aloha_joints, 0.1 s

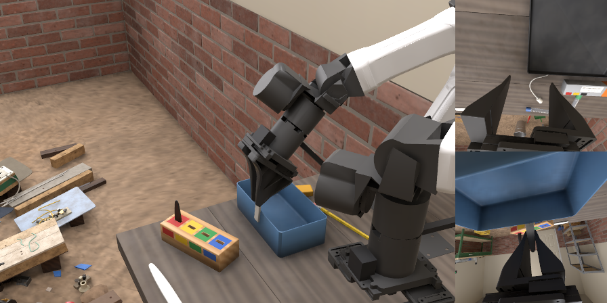R joints -21 -24 139 24 75 -20, 338 -374 85, 68 2 -73, -7 100 -3, 14. L joints 53 34 62 83 91 50, 271 -32 114, 2 0 -100, 5 100 0, 75. Camera 653 362 644, -29 -82 -50, -94 34 -3
[0.928, 0.591, 1.080, 1.456, 1.590, 0.879, 1.00, -0.368, -0.419, 2.433, 0.420, 1.302, -0.345, 0.18]

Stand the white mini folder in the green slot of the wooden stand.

[0.928, 0.591, 1.080, 1.456, 1.590, 0.879, 1.00, -0.369, -0.423, 2.377, 0.477, 1.294, -0.355, 0.17]
